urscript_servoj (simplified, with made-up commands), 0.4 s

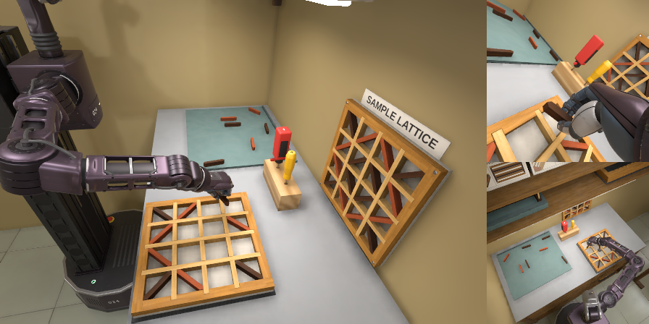R joints 101 81 -115 93 110 -31 -22, 507 -376 91, 14 10 -99, 91 37 17, 8, tips 13 29 104, 20 49 106, 6 50 105, -8 35 48, -18 35 44. Torso joints 634. Base. Camera 440 -889 614, 19 77 -61, 98 -21 5
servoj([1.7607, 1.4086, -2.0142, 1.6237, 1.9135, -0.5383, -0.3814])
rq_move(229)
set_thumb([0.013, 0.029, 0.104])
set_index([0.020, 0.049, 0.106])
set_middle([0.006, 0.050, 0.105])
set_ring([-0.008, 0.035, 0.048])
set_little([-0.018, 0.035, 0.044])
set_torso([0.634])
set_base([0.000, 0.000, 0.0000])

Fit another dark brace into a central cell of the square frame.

servoj([1.6177, 1.5181, -1.8915, 1.3236, 2.4952, -0.8685, -1.2250])
rq_move(255)
set_thumb([0.013, 0.036, 0.102])
set_index([0.019, 0.046, 0.104])
set_middle([0.005, 0.047, 0.104])
set_little([-0.018, 0.034, 0.044])
